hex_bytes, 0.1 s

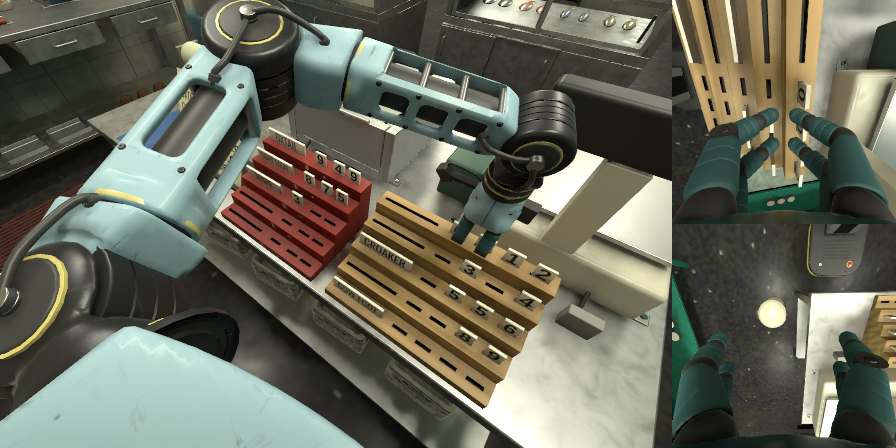R 532 258 -94, 0 100 0, -78 0 63, 112, tips 19 -66 131, 19 66 131, -19 66 131, -19 -66 131. L 232 402 309, 10 98 15, 62 -18 76, 10, tips 19 13 131, 19 -13 131, -19 -13 131, -19 12 131. Base. Head 39 50. Camera 598, 0 77 64, 100 0 0

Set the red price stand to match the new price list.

8008008008008008000008008008008008008008008008008008008006D48427F38027F87F0E8F800800800800800800800800800800800800800800800800800
